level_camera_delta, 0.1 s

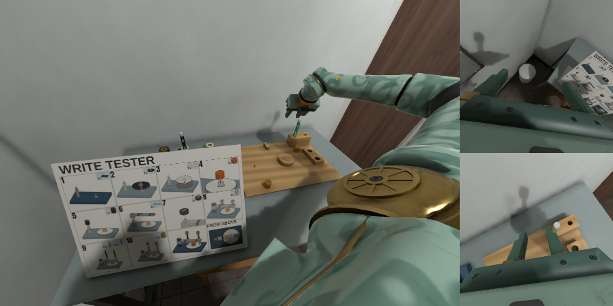R 280 315 629, 1 81 59, 100 1 -4, 37. L -464 90 -159, -39 73 56, 78 -5 62, 110. Base. Head -43 41. Camera 499, 0 65 76, 100 0 0

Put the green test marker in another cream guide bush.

R539503511500512500500 L500500500 B500500500
